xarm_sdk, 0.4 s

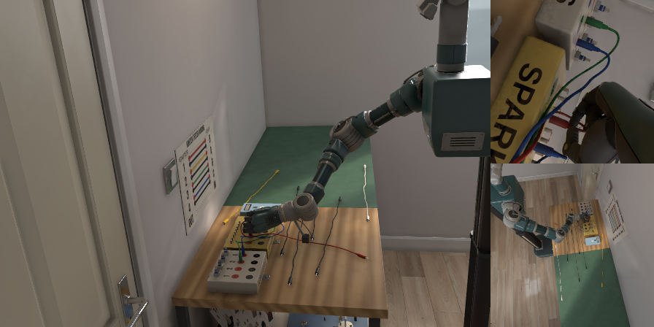R 669 -34 79, 77 -53 -36, 57 82 2, 0, tips 17 38 105, 19 53 107, 7 44 65, -10 41 58, -21 40 53. Base. Camera 318 1413 851, 21 -91 -34, -98 -20 -8
arm.set_servo_cartesian([668.9, -33.7, 78.6, 176.6, 69.1, 141.8])
arm.set_gripper_position(0)
arm.move_thumb(17.0, 38.3, 105.5)
arm.move_index(19.1, 52.9, 107.1)
arm.move_middle(6.8, 43.7, 65.1)
arm.move_ring(-9.7, 40.7, 57.9)
arm.move_little(-21.1, 39.5, 52.8)
base.move(0.0, 0.0, 0.0)

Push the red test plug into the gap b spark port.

arm.set_servo_cartesian([666.8, -35.5, 60.9, 177.3, 68.6, 142.5])
arm.set_gripper_position(4)
arm.move_thumb(20.4, 54.4, 95.2)
arm.move_index(23.1, 35.9, 96.1)
arm.move_middle(6.8, 44.1, 63.4)
arm.move_ring(-10.6, 41.9, 56.5)
arm.move_little(-21.0, 40.5, 51.6)
base.move(0.0, 0.1, 0.0)
